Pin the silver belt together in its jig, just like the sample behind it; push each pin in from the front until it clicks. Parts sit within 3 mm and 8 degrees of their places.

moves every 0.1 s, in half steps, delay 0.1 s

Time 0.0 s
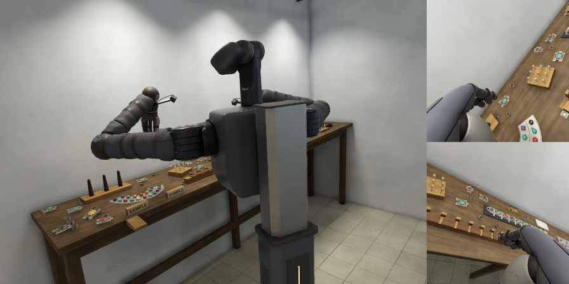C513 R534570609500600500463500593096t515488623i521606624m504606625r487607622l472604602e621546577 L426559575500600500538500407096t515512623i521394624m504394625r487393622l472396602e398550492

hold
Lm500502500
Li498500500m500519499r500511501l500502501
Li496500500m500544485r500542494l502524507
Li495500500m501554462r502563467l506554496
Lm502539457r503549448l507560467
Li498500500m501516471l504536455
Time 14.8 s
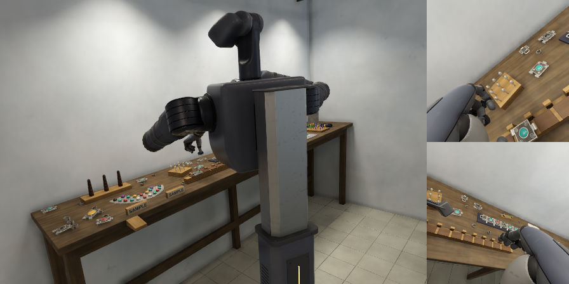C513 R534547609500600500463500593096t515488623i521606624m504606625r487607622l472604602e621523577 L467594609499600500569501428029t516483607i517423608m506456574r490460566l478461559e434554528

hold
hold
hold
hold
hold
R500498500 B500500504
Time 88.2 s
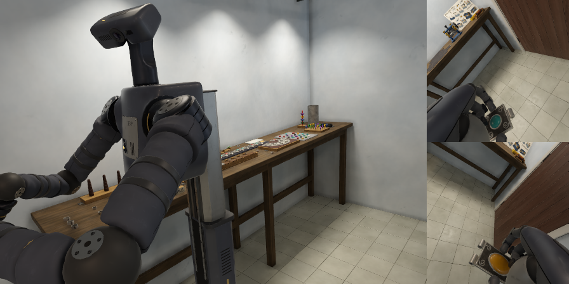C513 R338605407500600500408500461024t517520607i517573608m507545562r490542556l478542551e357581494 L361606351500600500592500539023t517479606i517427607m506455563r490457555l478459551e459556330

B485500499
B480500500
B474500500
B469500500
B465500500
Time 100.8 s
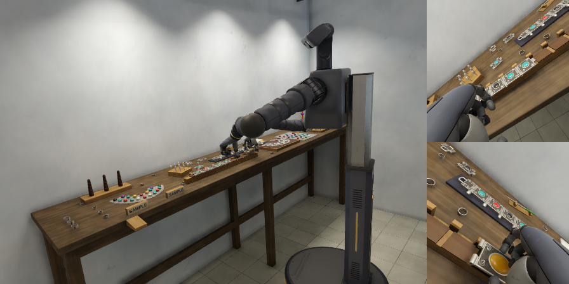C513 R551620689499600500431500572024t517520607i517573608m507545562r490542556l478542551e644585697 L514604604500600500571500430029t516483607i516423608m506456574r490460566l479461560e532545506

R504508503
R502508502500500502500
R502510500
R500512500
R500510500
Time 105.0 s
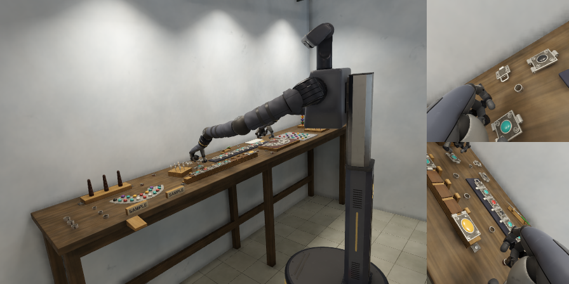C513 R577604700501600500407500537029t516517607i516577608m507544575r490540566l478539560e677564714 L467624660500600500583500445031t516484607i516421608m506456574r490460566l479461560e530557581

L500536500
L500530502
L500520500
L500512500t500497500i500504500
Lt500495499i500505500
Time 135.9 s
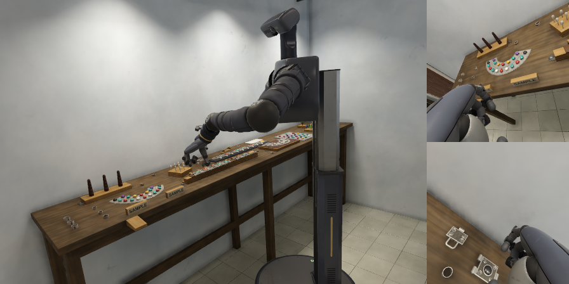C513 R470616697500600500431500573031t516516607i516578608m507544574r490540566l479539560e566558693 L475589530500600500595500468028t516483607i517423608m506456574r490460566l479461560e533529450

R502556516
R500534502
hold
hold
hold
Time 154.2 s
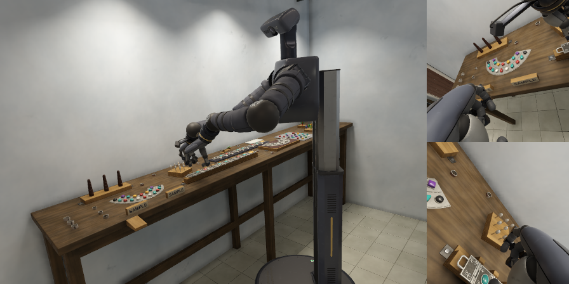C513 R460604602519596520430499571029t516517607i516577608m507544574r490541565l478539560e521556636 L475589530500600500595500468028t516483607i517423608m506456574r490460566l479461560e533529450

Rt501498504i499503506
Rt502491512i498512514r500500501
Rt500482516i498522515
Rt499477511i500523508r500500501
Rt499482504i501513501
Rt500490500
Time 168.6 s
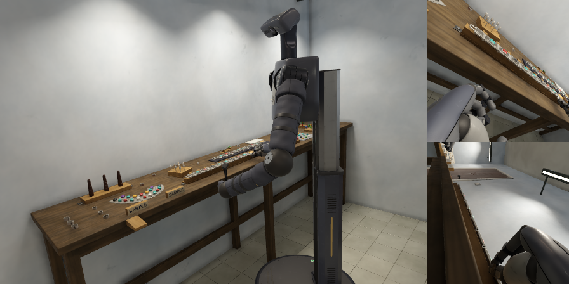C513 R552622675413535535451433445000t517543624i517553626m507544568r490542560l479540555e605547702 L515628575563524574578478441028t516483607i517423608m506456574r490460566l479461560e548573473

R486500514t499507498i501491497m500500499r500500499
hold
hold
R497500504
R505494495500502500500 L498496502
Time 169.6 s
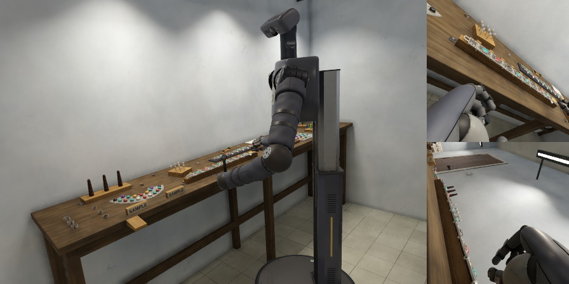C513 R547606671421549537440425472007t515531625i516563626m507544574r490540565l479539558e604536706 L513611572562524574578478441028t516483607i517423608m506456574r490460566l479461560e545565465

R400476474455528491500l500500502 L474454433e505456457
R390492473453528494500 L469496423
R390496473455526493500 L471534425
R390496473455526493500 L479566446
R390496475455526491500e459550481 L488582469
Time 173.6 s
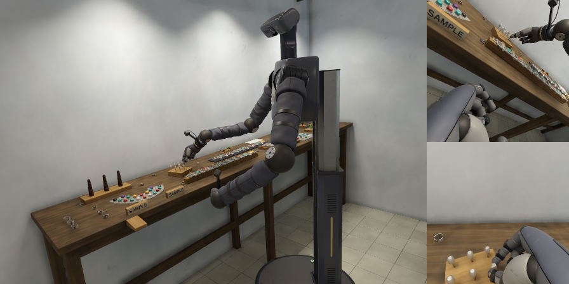C513 R445613645450585481463499593000t515536624i516557625m507544567r490540559l479539553e551572667 L506628553563524574578478441028t516483607i517423608m506456574r490460566l479461560e548568467

R506444501502498500500e498488518
R516440502506496501500m500500497r500501498e505488522
R545446503519490504500m500500497r500501499l500501499e525490537
R575458505533482504500
R595478507543476505500
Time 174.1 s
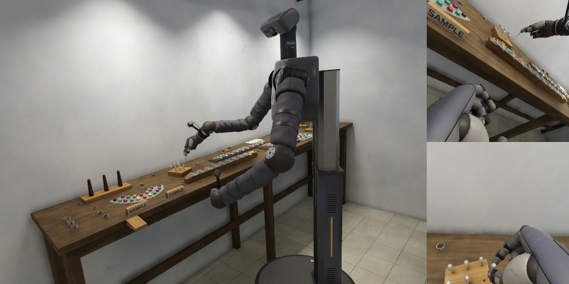C513 R457599646450586491455482587000t515536624i516557625m507544563r490542557l478541551e555569676 L506628553563524574578478441028t516483607i517423608m506456574r490460566l479461560e548568467

R603492506547474506500m500501499r499501499l500501499
R607502505547474506500e571480554
R605504505547474506500e569472552
R605504505547472506500e568470548
R605504505547472506500e566468544
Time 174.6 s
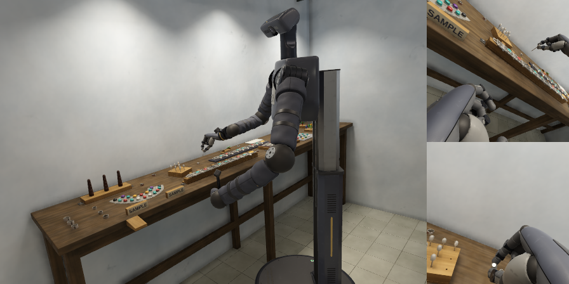C513 R483599648444582513440449561000t515536624i516557625m507545562r490543556l478542550e574564690 L506628553563524574578478441028t516483607i517423608m506456574r490460566l479461560e548567467

R605504505549474506500e561466539
R605504505549474506500e558464533
R606504507547474506500e554460532
R606504507547474506500
R606504507547474506500
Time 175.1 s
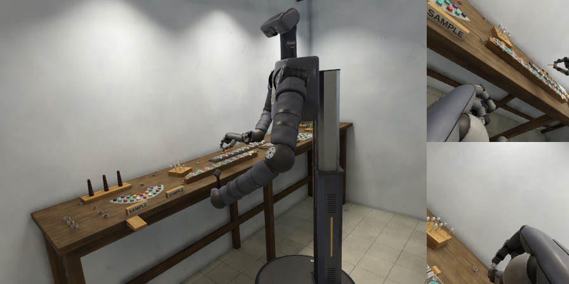C513 R511599651434568533434427517000t515536624i516557625m507545562r490543556l478542550e590554699 L506628553563524574578478441028t516483607i517423608m506456574r490460566l479461560e548568467

R606504509547474506500
R604506510549474506500
R604508510547474508500
R604516510547474506500
R598528508545476507500
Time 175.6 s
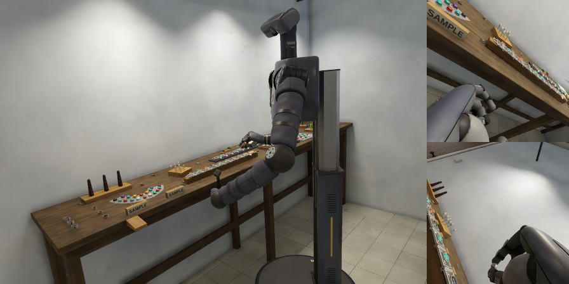C513 R542601654420544541441428463000t515536624i516557625m507545562r490543556l478542550e600544704 L506628553563524574578478441028t516483607i517423608m506456574r490460566l479461560e548567467

R573554507535480506500e511516491
R547576504523488503500e504540479
R521580504510494501500
R506572501
R496550502
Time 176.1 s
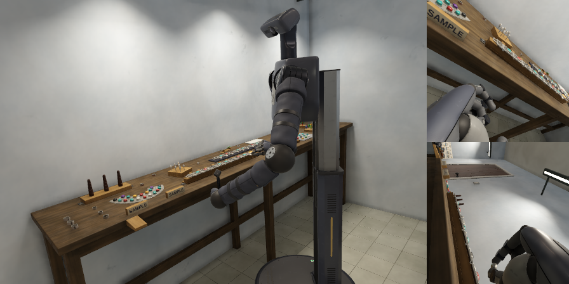C513 R551619655416536539447433448000t515536624i516557625m507545562r490543556l478542550e602553699 L506628553563524574578478441028t516483607i517423608m506456574r490460566l479461560e548568467

R493528505
R493514507
R493506507
R491502509
R491500509
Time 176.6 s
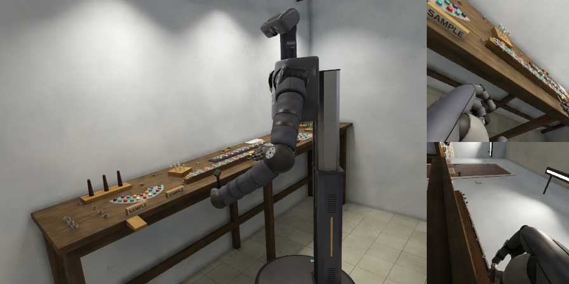C513 R549622657416537539446433449000t515536624i516557625m507545562r490543556l478542550e602555697 L506628553563524574578478441028t516483607i517423608m506456574r490460566l479461560e548568467

hold
hold
hold
R498498504500498500500
R499496508500496498500
R497496510498496498500
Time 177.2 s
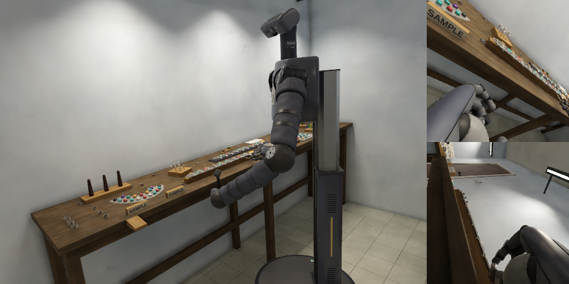C513 R548622658416537539447433448000t515536624i516557625m507545562r490543556l478542550e601554698 L506628553563524574578478441028t516483607i517423608m506456574r490460566l479461560e548568467

R495498509
R493500507
R495500505
R495500505
R495500507
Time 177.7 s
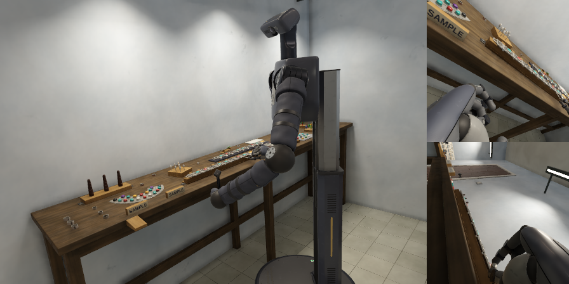C513 R547621660415538537447433448000t515536624i516557625m507545562r490543556l478542550e601552699 L506628553563524574578478441028t516483607i517423608m506456574r490460566l479461560e548568467

R497500504
hold
hold
R495500505
R489500511
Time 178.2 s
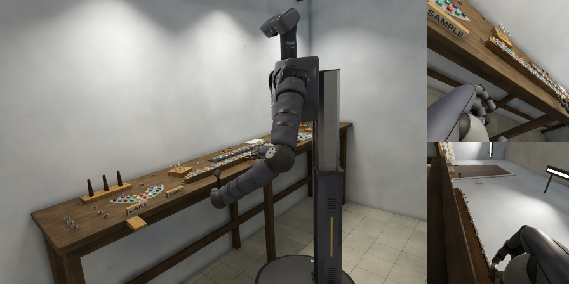C513 R545621661415538537447433448000t515536624i516557625m507545562r490543556l478542550e600552700 L506628553563524574578478441028t516483607i517423608m506456574r490460566l479461560e548568467

R488500516
R488500514
R488498514
R489500511t501509498i502490497
Rt500503499i500497499
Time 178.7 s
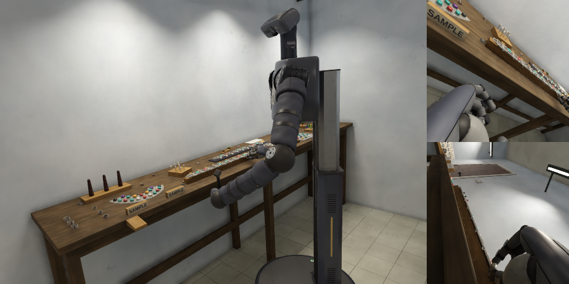C513 R543621664415538537447433448000t515536624i516557625m507545562r490543556l478542550e599551701 L506628553563524574578478441028t516483607i517423608m506456574r490460566l479461560e548568467

Rt500499500i500501500
R498500500t500498500i500502500
R502500498t500497500i500503500
R511500489
R520500479t500504500i500495500m499498512r500498510l501497509
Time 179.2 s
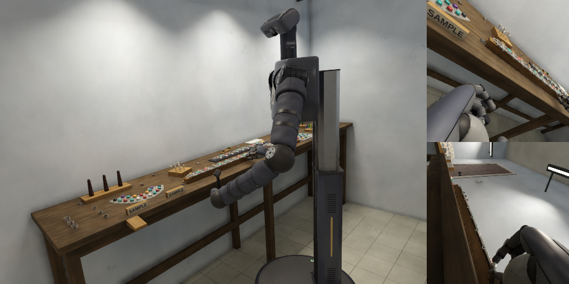C513 R544622663415538537447433448005t515533624i516560626m507545562r490543556l478542550e600551700 L506628553563524574578478441028t516483607i517423608m506456574r490460566l479461560e548568467

R520498479
R514498486t500505500i501493500
R507500493t500504500i501494499
Rt500504500
Rt500504500
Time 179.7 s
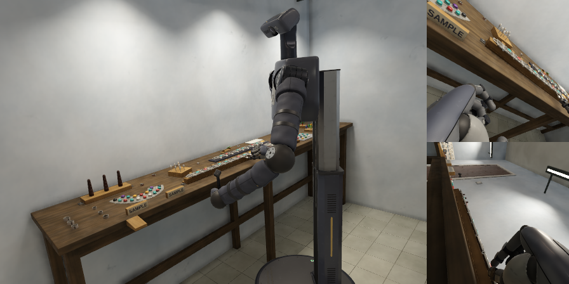C513 R547621660415538537447433448000t515540625i517552626m506543574r490541566l479539559e601552699 L506628553563524574578478441028t516483607i517423608m506456574r490460566l479461560e548568467

Rt500502499i500498499
Rt500504498i501494498m500500498r500500499l500500499
R495500505t500504498m500500497r500500497l500500498
R487500510i501495499m500500497l501500497
R486500514m500500497r500500497
R488500514l500501498
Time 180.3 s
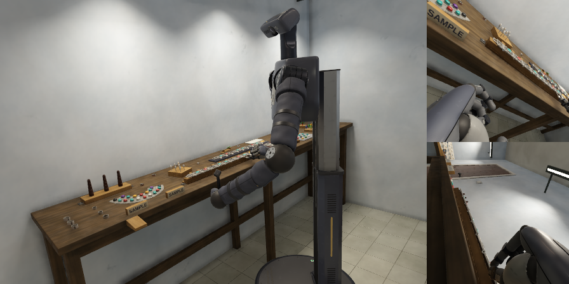C513 R545621661415538537447433448000t515540624i517551626m506543570r490541562l479539557e600552700 L506628553563524574578478441028t516483607i517423608m506456574r490460566l479461560e548568467

R488500514t501506499i501493498
R484500518t500508498i501491497m500501498r500501498l500501499
R480500521i501493498
R479500523t500507498
R480500521t500508497i501492497
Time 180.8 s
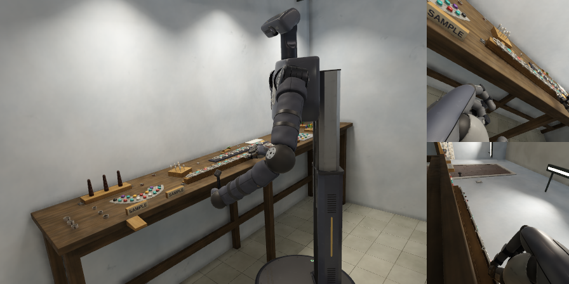C513 R542621664415538537447433448000t516540624i517550625m506544568r490542560l478540555e599550701 L506628553563524574578478441028t516483607i517423608m506456574r490460566l479461560e548568467

R482500518l500500499
R486500516i501492497
hold
Rl501500500
hold
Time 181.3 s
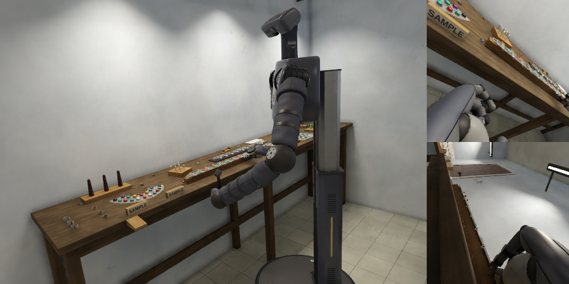C513 R541621665415539536447433448000t516539624i517549625m506544568r490542560l478540554e599550701 L506628553563524574578479441028t516483607i517423608m506456574r490460566l479461560e548568467

hold
R486502516
R484502518
hold
hold
R495500507
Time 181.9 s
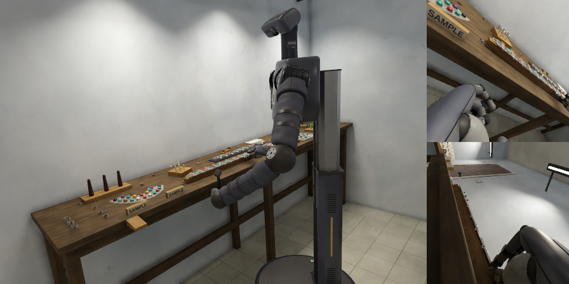C513 R541621665415539536447433448000t516538625i517548624m506544568r490542560l479540554e599550701 L506628553563524574578479441028t516483607i517423608m506456574r490460566l479461560e548568467

R503494496500502500500t500510497
R505470491492502497500t499506498i500499499m500499501r500499502l500500501
R503442490481506492500t499498499i498512502m500499504r500498503l500500503
R480426482470514487500t500493500i498514501m500500506r500498504l500500503
R451426478460518485500t500492500i498514501m500500505l500500503
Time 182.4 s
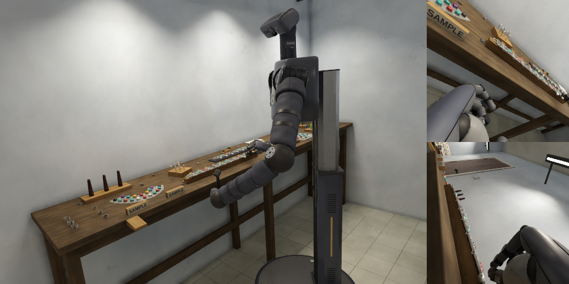C513 R539609662421551535439430464002t515534624i516557626m506544573r490539564l478540557e599542705 L506628553563524574578478441028t516483607i517423608m506456574r490460566l479461560e548568467

R418450476456520483500i499508499r500500502
R398478474455520481500e468504502
R390492473454520483500r500501501l500499501
R390494473454518483500r500501501
R392496473455518481500i500501500
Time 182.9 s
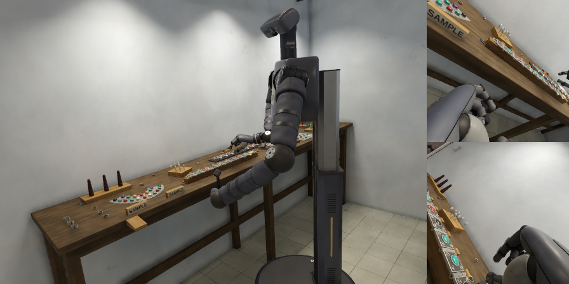C513 R512605654437575521424435506009t515530624i515563625m506544575r490540566l478539559e592543706 L506628553563524574578478441028t516483607i517423608m506456574r490460566l479461560e548568466

R392496475455520481500l501500500
R392496475455520481500e443534481
R390498475456520483500e435532478
R390500477456520483500
R392500477455520481500
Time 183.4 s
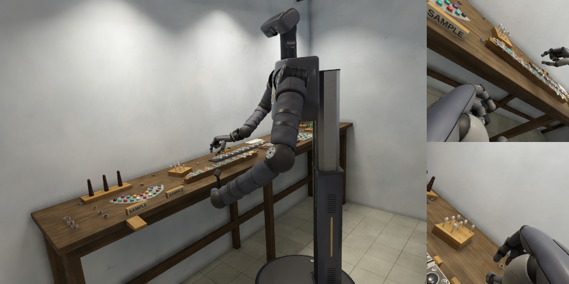C513 R483605646453588497420459544009t515529624i515563625m506544575r490540566l479539559e576552700 L506628553563524574578478441028t516483607i517423608m506456574r490460566l479461560e548567467

R392498477455520481500
R392498475455520481500e423520463
R396500474455518481500e423514461
R403502478460518483500e429510460
R428512485470514487500
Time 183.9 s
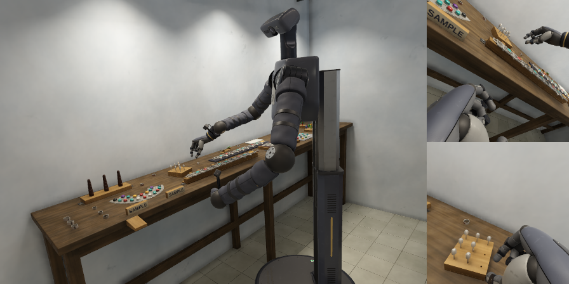C513 R458605639464588471425491565009t515529624i515563625m506544575r490540566l479539559e556557689 L506628553563524574578478441028t516483607i517423608m506456574r490460566l479461560e548568467

R456522489481508492500
R481518496492504497500
hold
hold
R502502502500500500500
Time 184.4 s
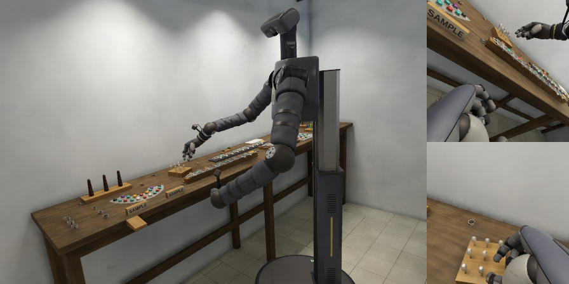C513 R452608638466587464427500569009t515529624i515563625m506544575r490540566l479539559e552559685 L506628553563524574578478441028t516483607i517423608m506456574r490460566l479461560e548567467

hold
R500502498
R491510489500500498500
R479520480500500496500
R479522478500500496500
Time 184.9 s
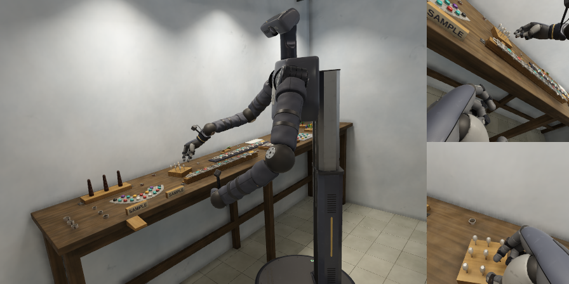C513 R449611635467587464427501569009t515529624i515563625m506544575r490540566l479539559e550560682 L506628553563524574578478441028t516483607i517423608m506456574r490460566l479461560e548568467

R484522484
R491520491500500498500
R496518497t500504500i500496500
R498510500t500505500i500495500
R500506500i501495500
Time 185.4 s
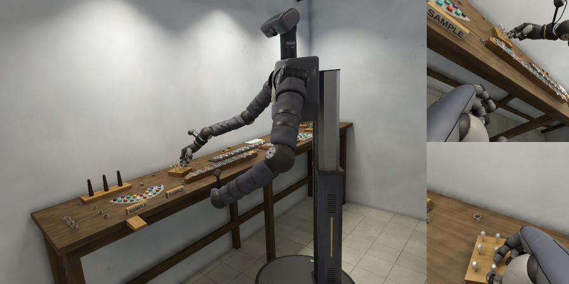C513 R447615633469588464427502569005t515532624i516560626m506543574r490540566l479539559e547562678 L506628553563524574578478441028t516483607i517423608m506456574r490460566l479461560e548568467

Rt500504500i501495500
Rt500504500i501495500
Rt500502499i500497499
Rt501506498i501493497m500500498r500500499l500500499
Rt501511496i502489495m500500497r500500497l500500497
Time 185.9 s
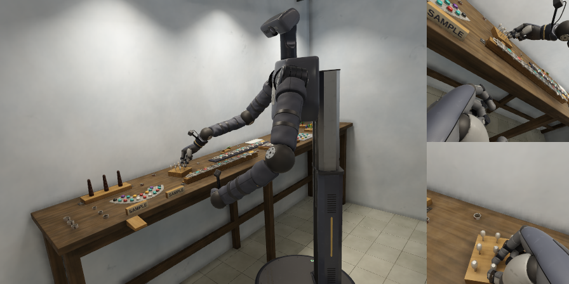C513 R447616633468588464427502569001t515534624i516556626m506543574r490540566l479539559e547562678 L506628553563524574578478441028t516483607i517423608m506456574r490460566l479461560e548568467

Rt501513496i502488496m500500497
Rm500500497r500500497l501500497
Rm500500497r500500497
R500496500t502512496i502488495m500500497l501501498
R500478500m500500497r500500497l500500498
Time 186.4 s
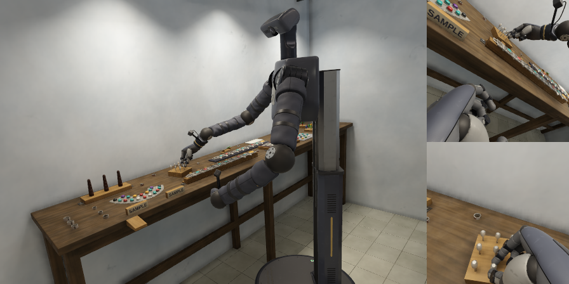C513 R447615633469588464427502569000t515535624i517556625m506544569r490540561l479540555e547562678 L506628553563524574578478441028t516483607i517423608m506456574r490460566l479461560e548568467

R500458500
R502444500502500502500m500500497r500501497l500500498e492478517
R512440501508498503500
R543446503521492508500m500500497l500501498
R575458507534484512500m500501498r500501499
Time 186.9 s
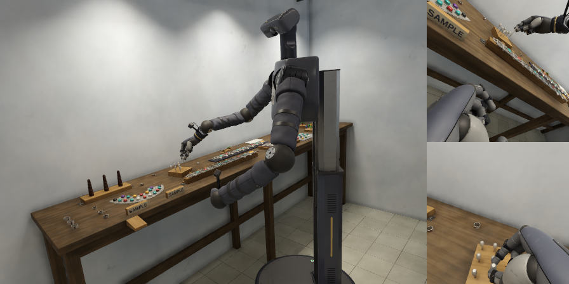C513 R453601634466590472425492565000t515536624i517556625m506544564r490541557l479541552e548558684 L506628553563524574578478441028t516483607i517423608m506456574r490460566l479461560e548568467

R598478508542480517500
R606494507547480519500e559492539
R608502507549480518500t503512496m500500499r499501499l500501500e559492535
R606504507549480518500e560492531
R608506507547478519500e562494527
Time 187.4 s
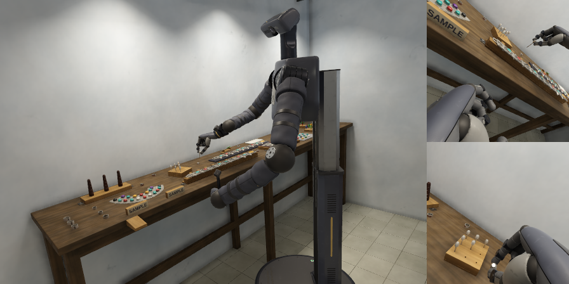C513 R480599637453588504420455539000t516536624i517556625m506545563r490542556l478542551e564556694 L506628553563524574578478441028t516483607i517423608m506456574r490460566l479461560e548567467

R608504507547478519500e561492525
R610504509549480518500e559492521
R608506509549480520500e557488519
R608508509549478520500
R608506509549478518500
